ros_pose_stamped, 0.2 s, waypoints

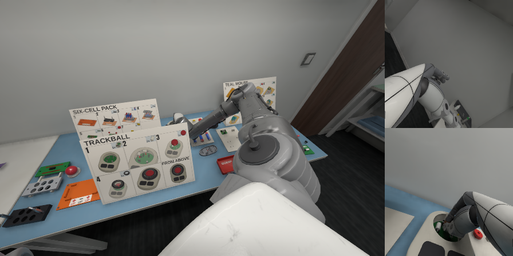R 680 -462 24, 42 -5 -90, 70 -62 36, 0, tips 17 42 134, 17 64 136, 7 47 72, -11 44 64. L 459 414 513, 90 42 -9, 42 -91 0, 104, tips 9 10 133, 25 -112 135, 6 -113 135, -11 -113 131. Base. Head -46 43. Camera 113 -61 637, 50 -52 -69, -72 -70 0
right_pose: {position: {x: 0.6804, y: -0.4625, z: 0.0243}, orientation: {x: 0.879, y: 0.423, z: 0.185, w: 0.116}}
right_gripper: {position: 0.0000}
right_thumb: {thumb_x: 0.0172, thumb_y: 0.0422, thumb_z: 0.1341}
right_index: {index_x: 0.0170, index_y: 0.0638, index_z: 0.1358}
right_middle: {middle_x: 0.0072, middle_y: 0.0472, middle_z: 0.0725}
right_ring: {ring_x: -0.0106, ring_y: 0.0437, ring_z: 0.0640}
left_pose: {position: {x: 0.4587, y: 0.4136, z: 0.5126}, orientation: {x: -0.722, y: -0.157, z: -0.659, w: 0.145}}
left_gripper: {position: 0.1037}
left_thumb: {thumb_x: 0.0088, thumb_y: 0.0099, thumb_z: 0.1331}
left_index: {index_x: 0.0249, index_y: -0.1125, index_z: 0.1348}
left_middle: {middle_x: 0.0065, middle_y: -0.1125, middle_z: 0.1353}
left_ring: {ring_x: -0.0114, ring_y: -0.1132, ring_z: 0.1313}
base: {forward: 0.0000, left: 0.0000, turn_left: 0.000}
head: {pan: -0.798, tilt: 0.758}

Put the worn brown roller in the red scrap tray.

right_pose: {position: {x: 0.6800, y: -0.4619, z: 0.0298}, orientation: {x: 0.879, y: 0.423, z: 0.186, w: 0.116}}
right_thumb: {thumb_x: 0.0191, thumb_y: 0.0590, thumb_z: 0.1278}
right_index: {index_x: 0.0207, index_y: 0.0446, index_z: 0.1282}
right_middle: {middle_x: 0.0072, middle_y: 0.0472, middle_z: 0.0695}
right_ring: {ring_x: -0.0106, ring_y: 0.0447, ring_z: 0.0610}
left_pose: {position: {x: 0.4581, y: 0.4138, z: 0.5128}, orientation: {x: -0.721, y: -0.157, z: -0.659, w: 0.145}}
head: {pan: -0.796, tilt: 0.758}
